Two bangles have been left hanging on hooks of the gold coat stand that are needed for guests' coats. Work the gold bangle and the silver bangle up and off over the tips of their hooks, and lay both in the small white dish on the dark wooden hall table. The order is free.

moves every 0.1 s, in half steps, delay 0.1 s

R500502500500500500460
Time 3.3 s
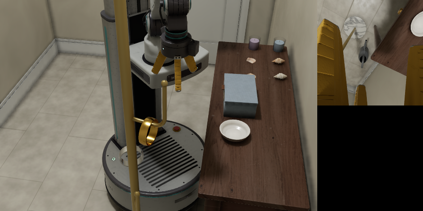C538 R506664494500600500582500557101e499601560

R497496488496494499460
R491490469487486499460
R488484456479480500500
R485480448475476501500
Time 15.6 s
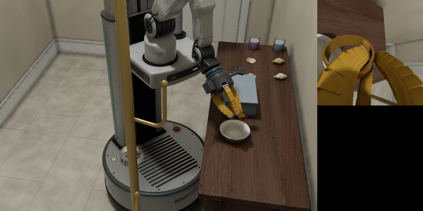C538 R559708502543559432503423436006e524608558

R510552514524516489500
R504536507519512493500
R501520504509508495500
hold
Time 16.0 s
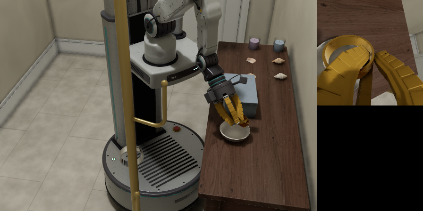C538 R561720505542567438488437423006e528614554

R500502500500500500500
hold
hold
R498516501
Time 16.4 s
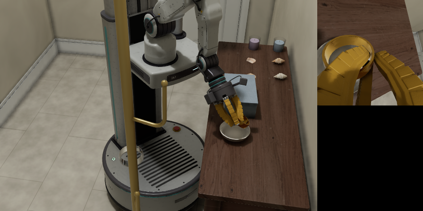C538 R561720506542567439487438423006e529615554

R498532501501498502500
R498536501
R498530501
R498526501
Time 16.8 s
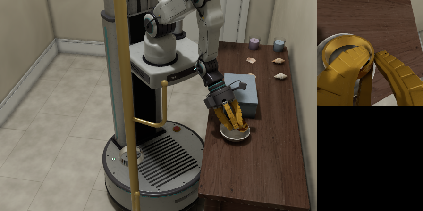C538 R561726506541568439488438423006e531619551

R498522501500500500500
R500520500
R500518500
hold
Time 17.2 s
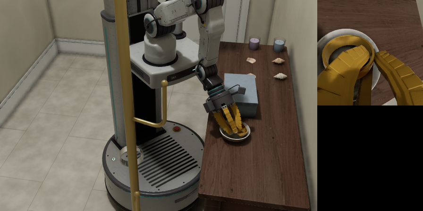C538 R561731506541568439488438423006e532623548

hold
hold
R498504501500500500510
hold
hold
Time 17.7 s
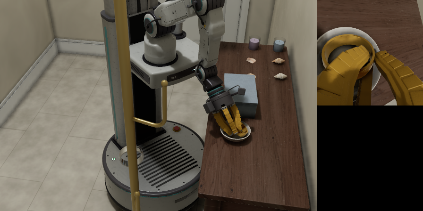C538 R561731506541568439488438423006e533624547

hold
hold
hold
R499498498500500500510
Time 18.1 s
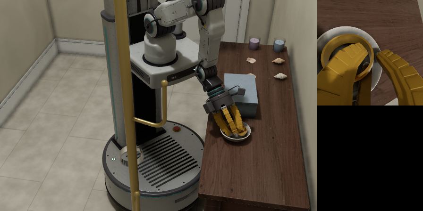C538 R561731506541568439488438423017e533624547

R499494498
R497490497500500500515
R496486495
R496482493500502500507
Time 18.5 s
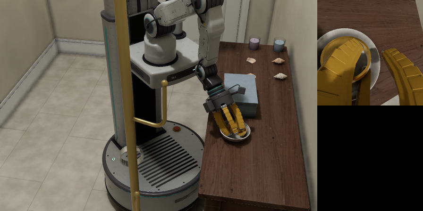C538 R560729506541568439488438423041e532623548

R493480490
R492482486500504500500
R491486484500504500500
R489488482500504500500
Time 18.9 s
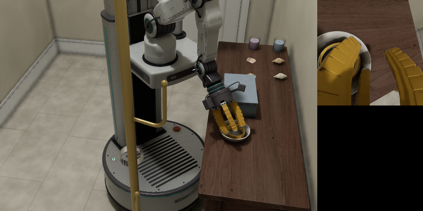C538 R559725503540568438486438423045e529619550

R489486482500504500500
R490480486500504500500
R493468490
R495456491500502500500
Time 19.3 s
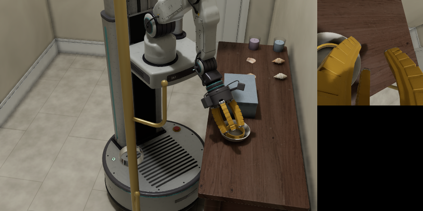C538 R557721500538568437484438423045e526616551

R496448495
R498458499
R499482498
hold
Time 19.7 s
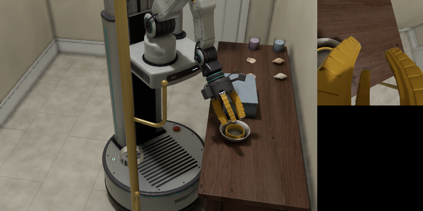C538 R556711499537568437484438424045e522608557

hold
hold
R476502490496510493481
R451502481492520486500
R437502474486524481500
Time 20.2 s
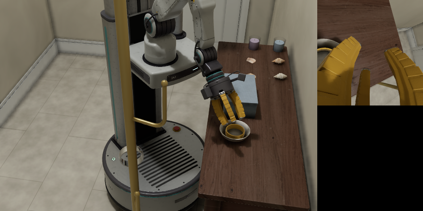C538 R555711498537566435480437425045e521608557

R433500469484526480500
R428500466484526480500
R426500467484526480500
R426502467484526480500
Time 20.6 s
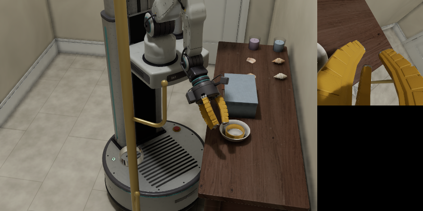C538 R541711492533553422458434437027e517613549

R426502467484526480500
R424502467482524480500
R422500468480524481500
R422500468480524481500
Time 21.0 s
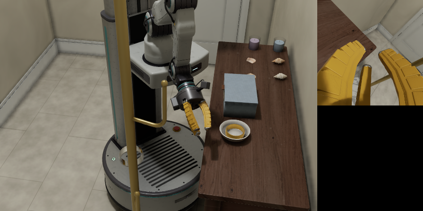C538 R525710485523539411437436456027e511621540

R422500466480524481500
R422500466478522481500
R420500466476522482500
R419500464476520482500
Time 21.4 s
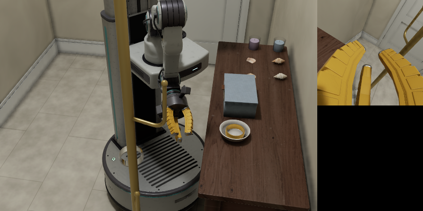C538 R509710478512522403422441478027e502631531

R419500464474520482500
R421498464472518483500
R421498464472516483500
R421498462472516483500
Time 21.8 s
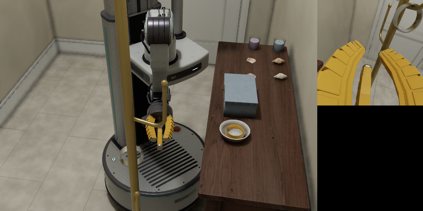C538 R492709471499501400413451501027e492643526

R425496461470514483500
R433494461468510484500
R443492460469506486500
R460490461474504489500
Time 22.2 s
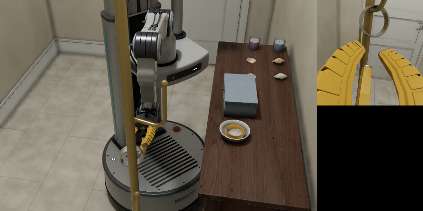C538 R476708462488480403408464519027e483654523

R477492469479500491500
R489496482
R496500495498500499500
hold
